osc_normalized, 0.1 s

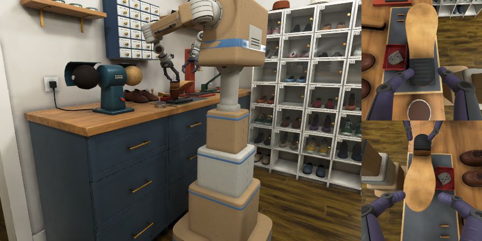R 433 -249 1116, 1 55 -84, 100 -1 0, 57, tips 0 -37 136, 0 37 136. L 433 -69 1078, -1 -58 -81, -100 0 1, 45, tips 0 39 151, 0 -22 149. Base. Camera -494 1155 1135, 56 -80 -22, -82 -58 0

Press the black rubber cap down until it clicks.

[0.003, -0.003, -0.002, 0.000, 0.000, 0.000, 0.11, 0.000, 0.000, 0.000, 0.000, 0.000, 0.000, 0.003, -0.005, 0.023, 0.000, 0.000, 0.000, -1.00, 0.000, 0.000, 0.000, 0.000, -0.047, -0.020, 0.000, 0.000, 0.000]
